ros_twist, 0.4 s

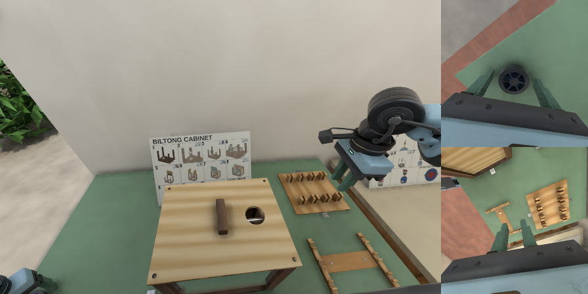R 392 -353 311, 0 -2 -100, 99 -16 0, 26. L 271 518 25, 0 0 -100, 71 -71 0, 85. Base. Head -6 40. Camera 155 -8 659, 76 -7 -64, -10 -100 0

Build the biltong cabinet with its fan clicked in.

right_twist: {linear: {x: 0.000, y: 0.000, z: 0.000}, angular: {x: 0.00, y: 0.00, z: 0.00}}
right_gripper: {position: 0.026}
left_twist: {linear: {x: 0.000, y: 0.000, z: -0.003}, angular: {x: 0.00, y: 0.00, z: 0.01}}
left_gripper: {position: 0.045}
cmd_vel: {linear: {x: 0.000, y: 0.000}, angular: {z: 0.000}}
head: {pan: 0.00, tilt: 0.00}
